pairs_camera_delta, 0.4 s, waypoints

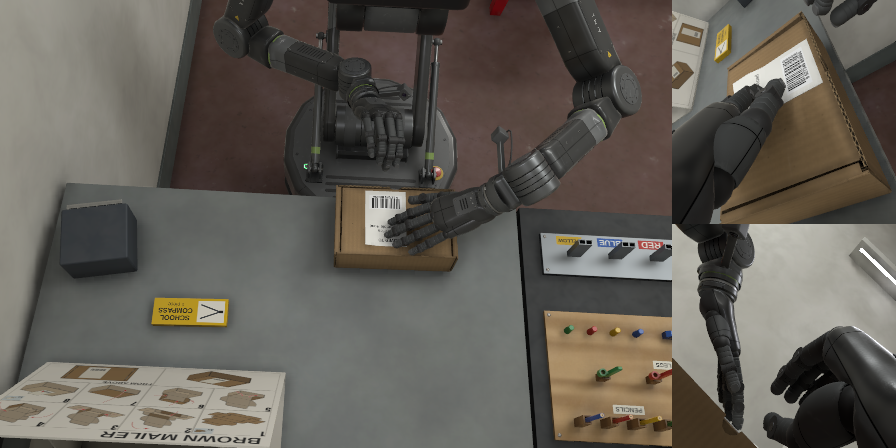R 100 -116 1221, 6 99 -12, 33 -14 -93, 16, tips 15 31 124, 21 62 125, 4 62 125, -12 62 121, -27 65 109. L 199 7 1228, -6 43 90, 99 -11 12, 30, tips 56 -104 74, 27 -144 97, 4 -154 102, -18 -143 100, -39 -120 89. Base. Camera 1920, 3 -41 -91

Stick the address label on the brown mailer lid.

R: position x=-38 y=-8 z=-9 rotation rx=+0.7 ry=+5.9 rz=+2.3 thumb thumb_x=-1 thumb_y=+0 thumb_z=+0 index index_x=-1 index_y=+0 index_z=+0 middle middle_x=+0 middle_y=+0 middle_z=+0 ring ring_x=+0 ring_y=+0 ring_z=+0 little little_x=+0 little_y=+0 little_z=+0 | L: position x=+2 y=-3 z=-3 rotation rx=+1.5 ry=+3.5 rz=-1.4 grip=-17 thumb thumb_x=+0 thumb_y=+0 thumb_z=+1 index index_x=+0 index_y=+0 index_z=+0 middle middle_x=+1 middle_y=+24 middle_z=+20 ring ring_x=+0 ring_y=-2 ring_z=-5 little little_x=-1 little_y=-2 little_z=-3 | base forward=+0 left=+0 turn_left=+0.0
